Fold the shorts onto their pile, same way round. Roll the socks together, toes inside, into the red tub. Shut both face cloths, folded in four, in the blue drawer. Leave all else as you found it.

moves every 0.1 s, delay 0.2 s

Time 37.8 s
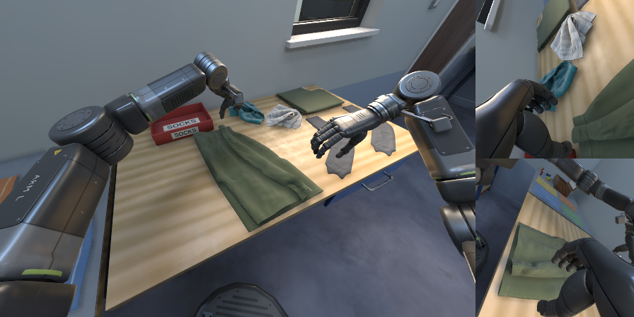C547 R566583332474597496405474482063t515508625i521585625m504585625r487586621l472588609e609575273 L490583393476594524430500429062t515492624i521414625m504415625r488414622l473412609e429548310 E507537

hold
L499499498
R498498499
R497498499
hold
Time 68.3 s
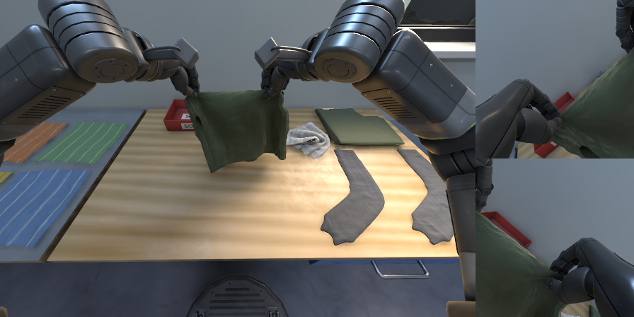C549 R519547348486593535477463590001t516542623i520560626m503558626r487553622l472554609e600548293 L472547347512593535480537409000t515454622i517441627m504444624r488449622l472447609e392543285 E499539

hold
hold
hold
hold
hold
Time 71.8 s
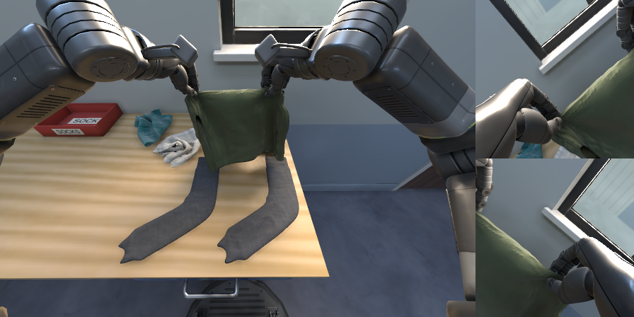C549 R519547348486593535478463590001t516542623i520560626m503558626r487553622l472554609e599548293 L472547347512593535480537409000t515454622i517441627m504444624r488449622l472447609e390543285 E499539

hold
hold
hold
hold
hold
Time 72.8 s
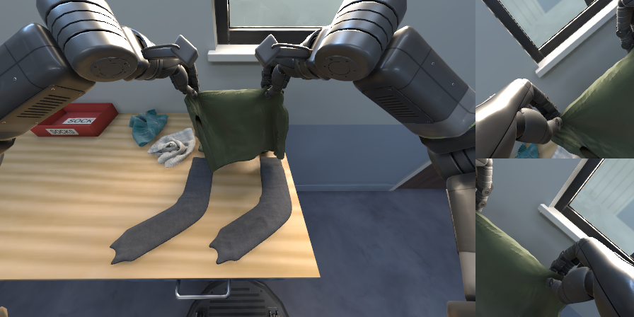C549 R519547348486593535477463590001t516542623i520560626m503558626r487553622l472554609e600548293 L472547347512593535480537409000t515454622i517441627m504444624r488449622l472447609e391543285 E499539

R498492512509501497500 L498491512509499503500
R497490516511501496500 L498490516512499504500
R497491517511501497500 L498491516512499504500
R498493517512501497500 L498493516511499504500
R499495518512502497500 L498495518511499503500
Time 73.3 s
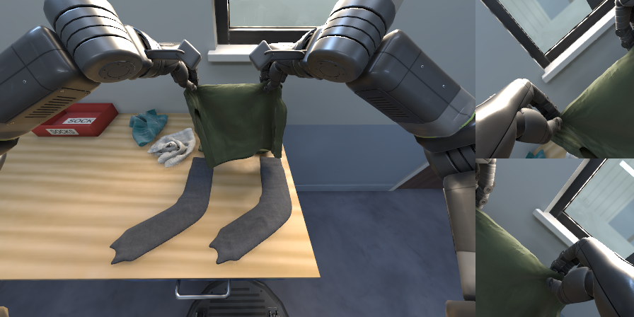C549 R518545352490589544477455586001t516542623i520560626m503558626r487553622l472554609e599548294 L471545352509589544480545413000t515454622i517441627m504444624r488449622l472447609e392543286 E499539

R499497519510501498500 L498497519509499502500
R498499521508500499500 L498499521508499501500
R499499522507500500500t503526487 L498499521507500500500
R499499522506500501500 L497499522507500500500e502505502
R499499522506500501500r500498499e497504502 L497499522507500500500
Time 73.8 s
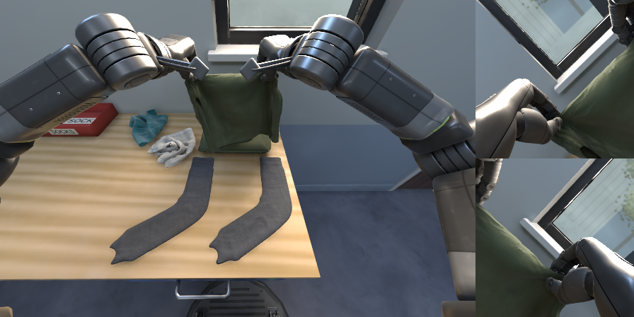C549 R517543363494581559476442577001t516543623i520560626m503558626r487553622l472554609e597550295 L470543362504581559479558422000t515454622i517441627m504444624r488449622l472447609e394545287 E499539

R499499523507500500500 L497499523507500500500
R499499524507501500500 L498500524506500500500
R499499525507501500500 L498499525507500500500
R499500526507500501500 L498500526507500500500
R499500526507500501500 L497499526507500500500
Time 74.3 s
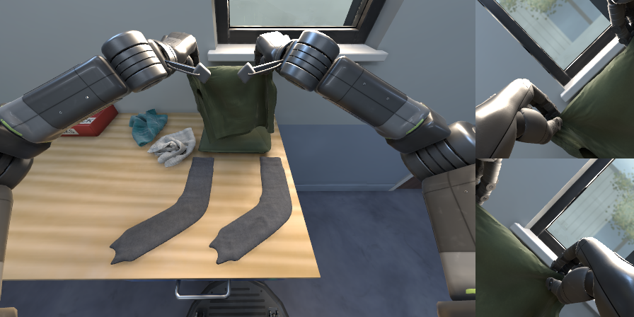C549 R516543376494574567476433571001t516543623i520560626m503558626r487552622l472554609e594552297 L469543375504574567478566428000t515454622i517441627m504444624r488449622l472447609e395548289 E499539

R499499526507500500500 L497499526506500500500e509506506
R499499527506500500500 L498499527507500500500e511505507
R499500528506500501500 L498499528507499500500e513506508
R500500529507500501500i500480492 L498501529507500499500e514508509
R500500530507500501500 L498501530506500499500
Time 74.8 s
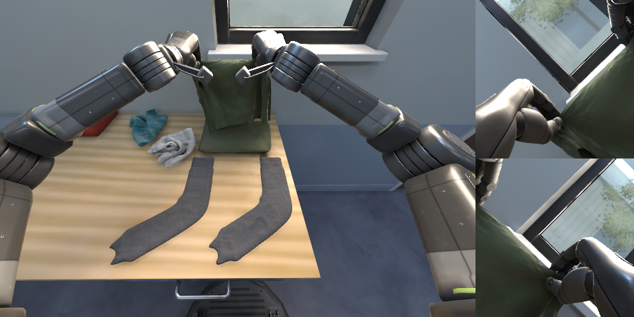C549 R515544392494565576476425562001t516543623i520560626m503558626r487552622l472554609e587556300 L468543391504565576478575437000t515454622i517441627m504444624r488449622l472447609e401553293 E499539

R500500531507500500500 L498500531507500500500
R499500532507501500500e479503506 L498499532507500500500
R499500529507501501500 L498500529506500500500
R500498519 L498499519
hold
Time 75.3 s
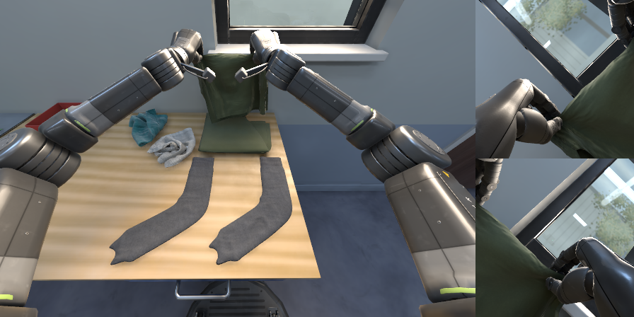C549 R515544406494557582476420554001t516543623i520560626m503558626r487552622l472554609e580558302 L467544405504557582478581445000t515454622i517441627m504444624r488449622l472447609e408556296 E499539

R502497499501500500500 L500497499
R501497497 L500498497501499500500
hold
L500499499501500500500
hold
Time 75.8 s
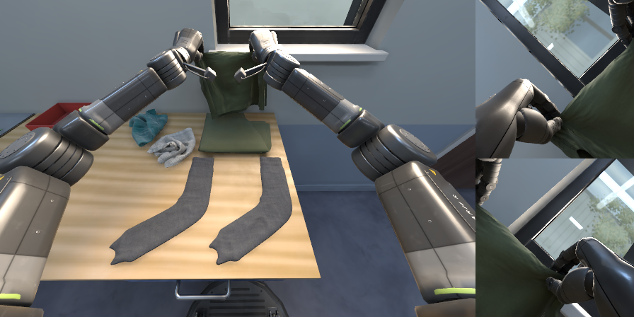C549 R514544411493554584476417551001t516543623i520560626m503558626r487552622l472554609e577559303 L467544410503554584478582448000t515454622i517441627m504444624r488449622l472447609e411557298 E499539

hold
hold
hold
hold
hold
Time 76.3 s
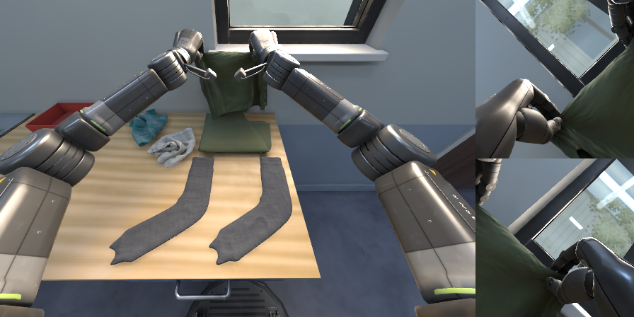C549 R514544411493554584477417551001t516543623i520560626m503558626r487552622l472554609e577559303 L467544410504554584478583448000t515454622i517441627m504444624r488449622l472447609e411557297 E499539

R501498500 L500498501
R501498509501500500500 L500498509
R501498518 L501498517501500500500
R501499521502500500500 L501499521502500500500
R502499519 L501499519
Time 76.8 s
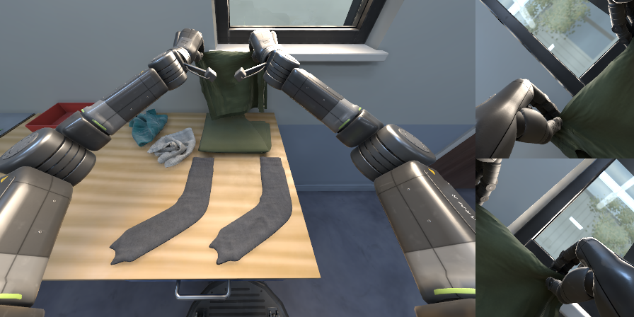C549 R514544414493553584476417551001t516543623i520560626m503558626r487552622l472554609e573558304 L467544413504554584478583448000t515454622i517441627m504444624r488449622l472447609e414557299 E499539

R502499513502500500500 L500498513502500500500
R502499508m501489495l501499500 L501498507502500500500
R501504506502501500500 L500502504502500500500
R501507505 L500507502
R502513504 L500512500
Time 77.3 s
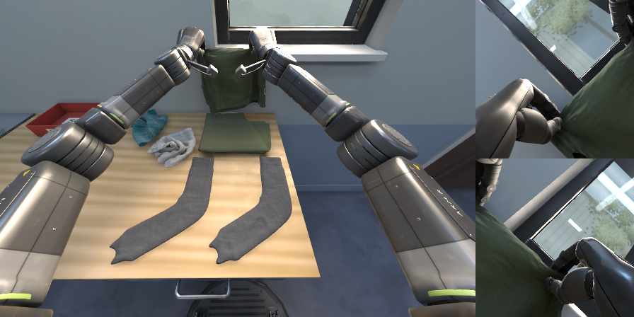C549 R514544421493552585476416549002t517543623i520561626m503559627r487552622l472553609e568557305 L467544421504552586478584450000t515454622i517441627m504444624r488449622l472447609e421557302 E499539

R502518503 L501515499e498509499
R503519502 L500515498
R503518501t502525488i500481492 L500514497
R502520499t501519492i500483494m501488495 L500511495
R502522496497500500500t500513495i500485495m501489495e507509498 L501508492499500500500
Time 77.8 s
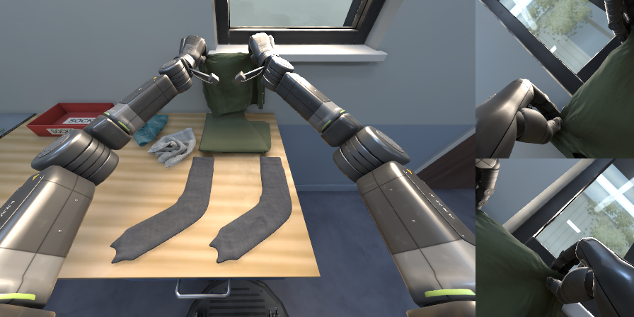C549 R514547421493550586476415547002t517543623i520561626m503560627r487552622l473553609e568561305 L467550421504551586478585451000t515454622i517441627m504444624r488449622l472447609e421561302 E499539

R502522491496500500500t499505498i500486496m502488496e512508497 L500505488
R502522487t499498501i500488497m502487496 L501504485499500500500
R501518483496501500500m503480494 L500504482499500500500
R500516479 L500503479499500500500
R500514476496500500500 L500501476499500500500
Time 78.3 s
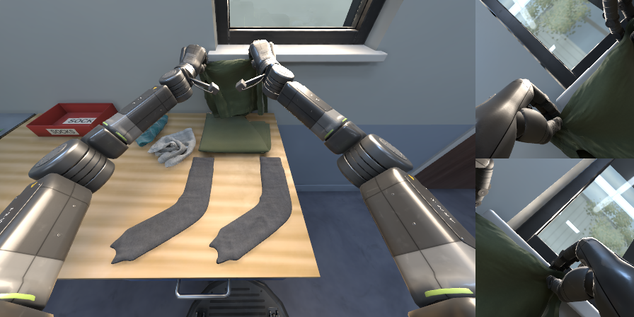C549 R515552416493549587477415547012t516543623i521561627m501580632r487551621l473553609e574567303 L468555415504552585478584450000t515454622i517441627m504444624r488449622l472447609e415566299 E499539

R501502475t500506498i500492498 L500501475499500500500
R501502475498500500500t500508497i500492497m500495498 L500502476
R501505478t500510496e513503495 L501505479499500500500e489503493
R501506481498500500500t500511496i499491497m500494498l500499500 L501507482
R501508483t500512496 L500507483499500500500
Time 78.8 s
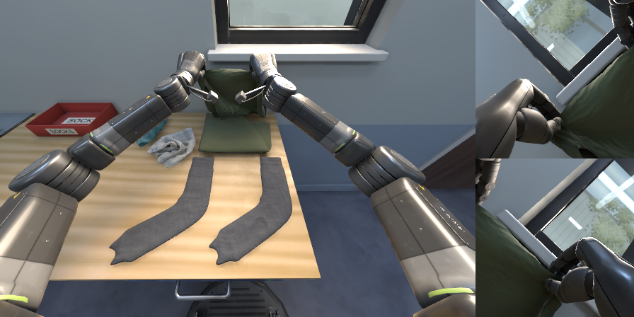C549 R515557406493553585477417550002t517541624i521558626m504557626r487551621l473553609e580571300 L468557405504553585478583449000t515454622i517441627m504444624r488449622l472447609e408569294 E499539

R500509483t500513495i499490497m500494497 L500509483
R500509483499500500500t500514494r500499500 L500509483499500500500
R501509483t501516494i499489496m501493497 L500510483
R501511484499500500500t501517494 L501510483499500500500
R501511484499500500500t501518493i499488495m501493497 L500511484
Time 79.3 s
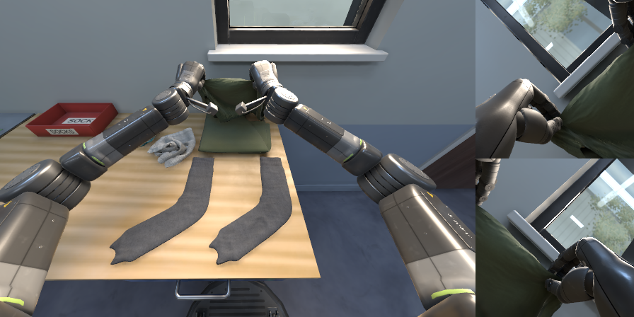C549 R515561397493555583477418552001t516541624i521558626m503556626r487550621l473552609e586574297 L468562396504555584479582447000t515454622i517441627m504444624r488449622l472447609e403572291 E499539

R501511485499500500500t501519492i500487495 L500511485499500500500
R501511485499500500500t501520491m500492496 L500511485498500500500
R500512485t501521491i499486495 L500512485e494504494
R500512485499500500500t501522490i498485494 L501512485
R501512485t501523490m501491496e506505495 L501512485499500501500
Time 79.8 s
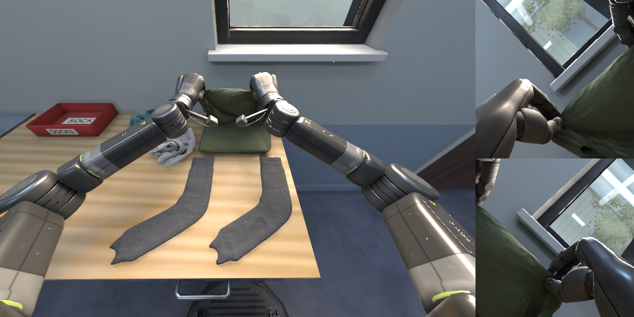C549 R515568389493556582477419554001t517542624i522558626m504556626r487550621l473552609e589579294 L468568389504556583479581446000t515454622i517441627m504444624r488449622l472447609e399576287 E499539

R501512486499500500500t502524489i499484494 L500512485
R501513486499500500500t502525488i499483493 L500512486499500500500
R501514486m501490495 L500513487
R500513486499500500500t502527487i499482493 L500514487499500500500
R500514487t503527486 L500514487
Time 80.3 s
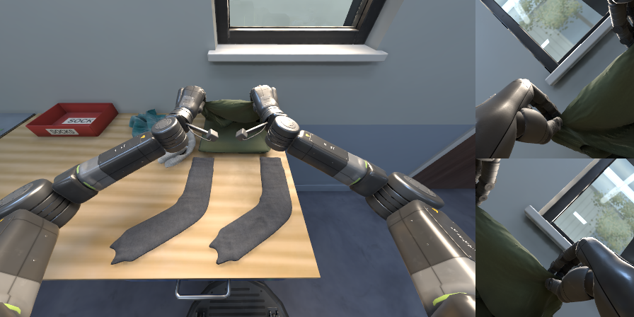C549 R516575382493558582477420555000t516542624i521558626m504556626r487550621l473552609e592583291 L468575381504558582478580444000t515454622i517441627m504444624r488449622l472447609e396579284 E499539

R501514488499500500500t503528485i500481492 L500513487499500500500
R501514487m500490495 L500514487
R501513488499500500500 L500513487499500500500e496504494
R501514487498500500500 L500515488
R501515488 L500514488499500500500
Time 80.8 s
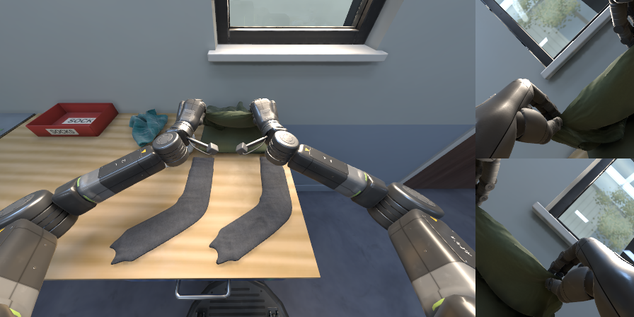C549 R516582376493559581477420556000t516542624i521558626m504556626r487550621l473552609e594588287 L468582375504559581478579443000t515454622i517441627m504444624r488449622l472447609e394584280 E499539

R500515488499500500500e504506494 L501515488498500500500
R500515488499500500500 L500515488
R501514489499500500500 L500515488499500500500
R501515489498500500500 L500514489499500500500
R500513491 L500513491498500500500
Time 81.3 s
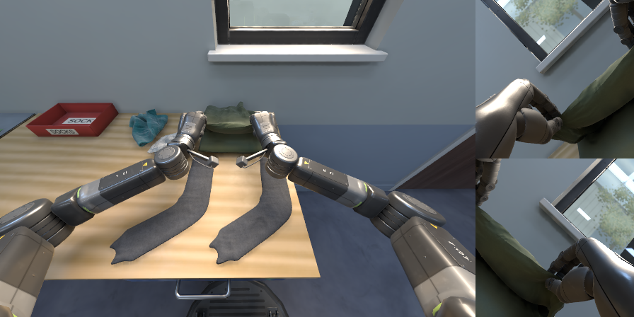C549 R516591370493560579477422558000t516542624i521558626m503556626r487550621l473552609e596592284 L468591370504561579479578441000t515454622i517441627m504444624r488449622l472447609e393587276 E499539

R500512492499500500500 L500512492
R500511494499500500500 L500511494499500500500
R501510495498500500500 L500509495498500500500
R501508496 L500508496e500500500
R501508497498500500500 L500508496
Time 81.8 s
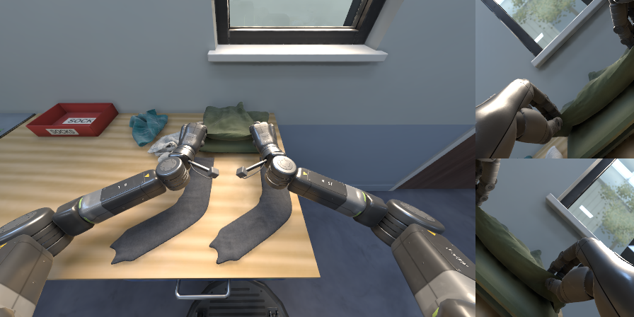C549 R516598366493562578477423560000t516542624i521558626m503556626r487550621l473552609e597595281 L468598365504562578479577440000t515454622i517441627m504444624r488449622l472447609e392591273 E499539

R500507498 L500507497499500500500
R500505498499500500500 L500506498498500500500
R500503498499500500500 L500503499
hold
hold
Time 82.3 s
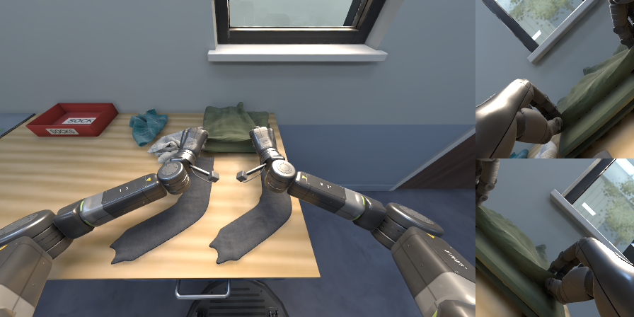C549 R516602365493564576477425562000t516542624i521558626m503556626r487550621l473552609e597597280 L468602364504565576479575438000t515454622i517441627m504444624r488449622l472447609e392592272 E499539

L500499499
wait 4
R500499496 L500499496
R500500493 L500499493
R501500491e503498499 L500500491
R501500491 L500500491
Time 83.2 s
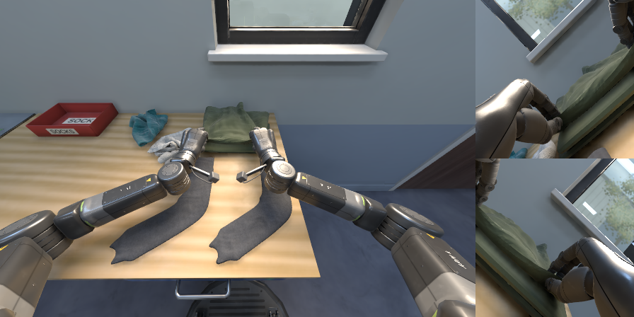C549 R516603364493565576477425562000t516542624i521558626m503556626r487550621l473552609e597597279 L468603363504565576479575437000t515454622i517441627m504444624r488449622l472447609e392592272 E499539

R500499491 L500500491
R500500492 L500500492
R500499494 L500499494
hold
hold
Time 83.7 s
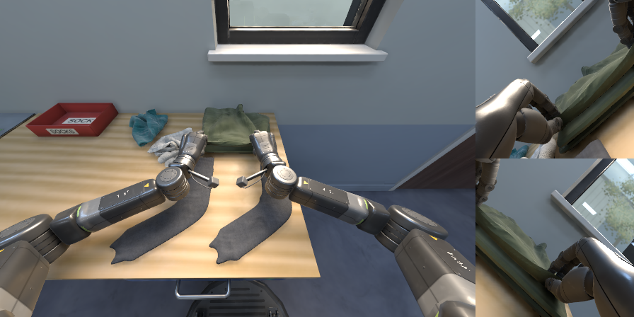C549 R516603360493565576477425562000t516542624i521558626m503556626r487550621l473552609e598597278 L468603360504565576479575437000t515454622i517441627m504444624r488449622l472447609e391593270 E499539

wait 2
Rt503528486 Lt503477488
Rt501518492i499489495m501496497r500505501l499505501 Lt502487494i503515494m500501499r500495501l499495501
Rt499498498i500502498m501506499r500512501l499512501 Lt501507500i503500497m500492500r500488500l498488501
Rt499483500i500511499m501513499r501515500l498517500 Lt499521502i503489499m500486501r500485500l500484500
Rt499480501i500512500m500513500l500511500 Lt498524503i502489499m500486501r500489499l501486499
Rt499481501m500510500r501509499l501509499 Lt499520502m500492501r500490500
Rt499493500i500504500m500504500r500506500l501506499 Lt500508501i501497500l501495500
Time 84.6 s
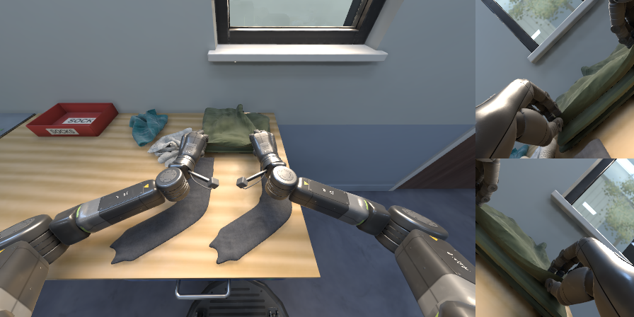C549 R516603360493565576477425562008t516538623i521561625m504562625r487560622l472562610e598597278 L468603359504565576479575437006t516459622i520439625m504438624r488439622l471437610e391593270 E499539

Rt500499500m500501500 Lt500502500
Ri500499500m500499500 Lr500499500l500499500
Lt500499500
hold
hold
hold
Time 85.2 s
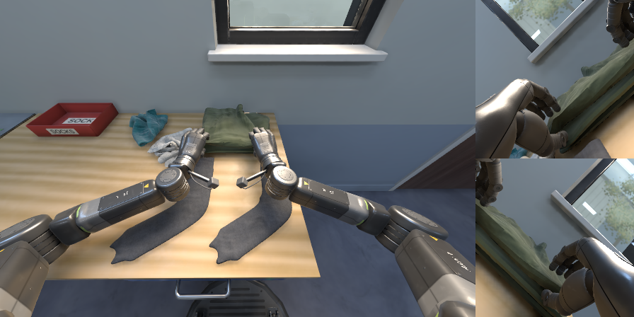C549 R516603360493565576477425562032t515523624i521570625m504570625r488570622l472573609e598597278 L468603359504565576479575437031t515476624i521430625m504430625r488429622l472428609e391593270 E499539

L500498499
R500498499
hold
Rt500497500i500504500m500504500r500504500l500503500 L501498499t500504500i500497500m500497500r500497500l500497500
R501498497t500495500i500505500m500505500r500506500l500505500 L501497497t500506500i500495500m500495500r500495500l500495500
R501497493 L500497494
R501497488 L499497490t500503500
R501497485 L499497487
R502496483 L500496485e495497496
R502496483 L499496483
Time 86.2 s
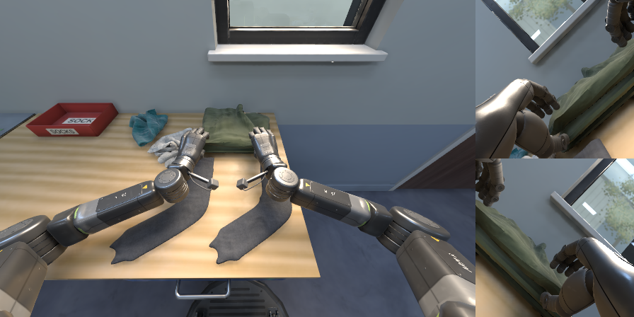C549 R516602358493565576477425562041t515519624i521575625m504575625r488576622l472577609e599598277 L468602357504565576479575437041t515481624i521425625m504425625r488425622l472423609e390593270 E499539

R502496484 L499496483
R502495486499500499500t500497500i500503500m500503500r500503500l500503500 L499496483499500500500t500503500i500497500m500498500r500497500l500497500
R503492490496498498500t500492500i500509500m500509500r500508500l500508500 L498492485495499500500t500508500i500492500m500492500r500492500l500491500
R503489493493496497500t500490500i500510500m500510500r500510500l501507501 L496489486491500500500t500510500i500490500m500490500r500490500l500490500
R505485494491496496500 L493485487488500500500
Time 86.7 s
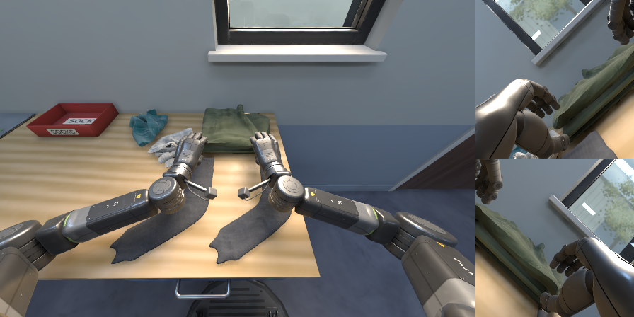C549 R517601350493565575476426562042t515518624i521575625m504575625r488576622l472578609e601598275 L468601350504565576479575437042t515482624i521424625m504424625r488424622l472422609e387592267 E499539

R507483494490496496500e512474509 L491482487488500500500
R508478494490495496500l500503500e513470509 L489478486488500500500
R510476495490495496500e513470507 L486476486487500500500
R511473496490496496500e512470506 L484473486487500500500
R511472496491496496500e511469506 L483471485488500500500
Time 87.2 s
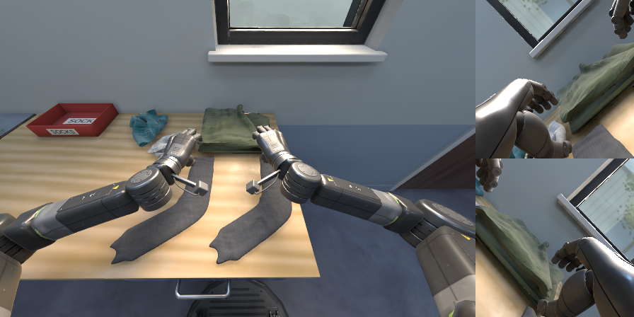C549 R520594347493576564467437571062t515508624i521585625m504585625r488586622l473586610e607587278 L464594342504578562479562424062t515492624i521415625m504415625r488414622l472412609e383583268 E499539

R512469497491495496500l500502499 L481469485488500500500
R512470498491495497500 L482470486488500500500
R508479499494497498500 L489480491492500500500
R503492499497499499500 L496492495
Rl499503499
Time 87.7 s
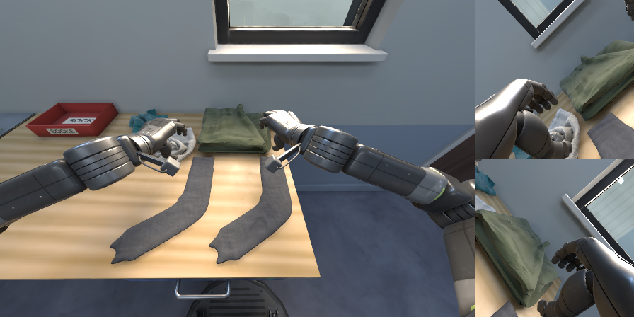C549 R525580345494586550457452577062t515508624i521585625m504585625r488586622l473588610e612572281 L455580335504590544479544413062t515492624i521415625m504415625r488414622l472412609e376569266 E499539

Rl499503499
hold
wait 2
L501499500
hold
hold
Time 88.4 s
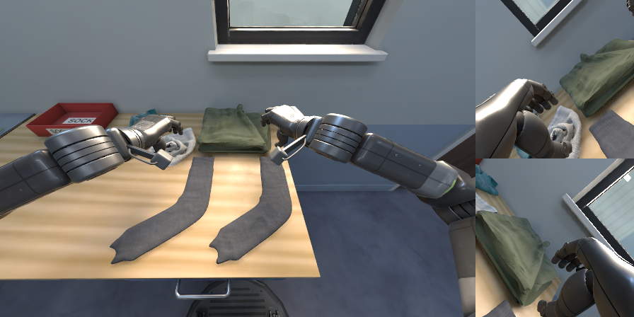C549 R526578345494588548456455578062t515508624i521585625m504585625r488586622l473587610e613570281 L454578334504591541479541411062t515492624i521415625m504415625r488414622l472412609e375567265 E499539

hold
R487499516501501500500t500504500i500497500m500497500r500497500l500501499
R474500532502503501500t500510500i500492500m500492500r500492500l500496499
R467501540502503501500t500513500i500488500m500488500r500488500l499492499
R467501540502503501500t500512500i500488500m500488500r500488500
